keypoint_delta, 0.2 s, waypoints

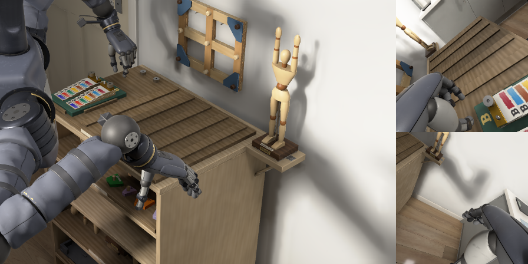R -40 852 1114, 0 100 0, 84 0 55, 96, tips 15 -12 123, 21 106 124, 4 106 125, -13 107 122, -28 104 102. L -225 1002 1991, -1 100 0, -70 0 72, 20, tips 15 -23 124, 15 -71 125, 6 -44 74, -10 -41 66, -21 -39 59. Base. Camera 1109, 2 53 85, 100 -4 0

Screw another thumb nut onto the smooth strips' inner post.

R500500500 L515502514500499490506499512t500500500i500500500m500500499r500500500l501500499 B500500500
